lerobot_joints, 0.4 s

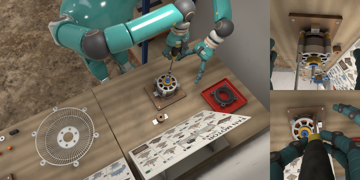R joints 142 37 -84 81 118 -93 0, 476 44 247, 1 0 -100, 28 96 0, 15, tips 0 -17 145, 12 15 146, -12 16 146. L joints 119 70 -90 92 -45 65 23, 527 108 134, -13 -56 -82, 97 -24 1, 126, tips 0 75 146, 12 -74 147, -12 -74 147. Torso joints 387. Base. Camera 762 -419 930, -36 30 -88, 68 73 -3
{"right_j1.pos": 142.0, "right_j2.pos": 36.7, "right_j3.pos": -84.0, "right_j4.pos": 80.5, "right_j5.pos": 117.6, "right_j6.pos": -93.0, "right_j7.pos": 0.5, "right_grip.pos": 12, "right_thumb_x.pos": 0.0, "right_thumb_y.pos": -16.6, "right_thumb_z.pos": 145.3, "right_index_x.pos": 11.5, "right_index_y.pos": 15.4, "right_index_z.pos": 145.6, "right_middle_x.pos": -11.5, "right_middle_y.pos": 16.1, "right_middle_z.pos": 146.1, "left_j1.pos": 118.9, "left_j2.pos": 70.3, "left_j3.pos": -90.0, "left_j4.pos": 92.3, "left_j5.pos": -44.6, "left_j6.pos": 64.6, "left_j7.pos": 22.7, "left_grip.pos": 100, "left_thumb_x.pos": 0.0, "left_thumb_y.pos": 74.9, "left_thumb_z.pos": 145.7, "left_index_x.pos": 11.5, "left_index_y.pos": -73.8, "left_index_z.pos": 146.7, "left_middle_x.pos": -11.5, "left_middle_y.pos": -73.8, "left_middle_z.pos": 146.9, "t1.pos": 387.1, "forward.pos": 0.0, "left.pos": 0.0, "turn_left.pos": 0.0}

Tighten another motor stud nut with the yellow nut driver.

{"right_j1.pos": 147.2, "right_j2.pos": 37.3, "right_j3.pos": -91.8, "right_j4.pos": 81.0, "right_j5.pos": 123.6, "right_j6.pos": -88.6, "right_j7.pos": 52.5, "right_grip.pos": 0, "right_thumb_x.pos": 0.0, "right_thumb_y.pos": 3.3, "right_thumb_z.pos": 136.4, "right_index_x.pos": 11.5, "right_index_y.pos": -0.7, "right_index_z.pos": 138.7, "right_middle_x.pos": -11.5, "right_middle_y.pos": 2.0, "right_middle_z.pos": 140.2, "left_j1.pos": 119.0, "left_j2.pos": 70.3, "left_j3.pos": -90.0, "left_j4.pos": 92.3, "left_j5.pos": -44.6, "left_j6.pos": 64.7, "left_j7.pos": 22.8, "left_grip.pos": 100, "left_thumb_x.pos": 0.0, "left_thumb_y.pos": 75.6, "left_thumb_z.pos": 145.8, "left_index_x.pos": 11.5, "left_index_y.pos": -72.8, "left_index_z.pos": 146.4, "left_middle_x.pos": -11.5, "left_middle_y.pos": -72.9, "left_middle_z.pos": 146.5, "t1.pos": 386.6, "forward.pos": 0.0, "left.pos": -0.1, "turn_left.pos": 0.0}
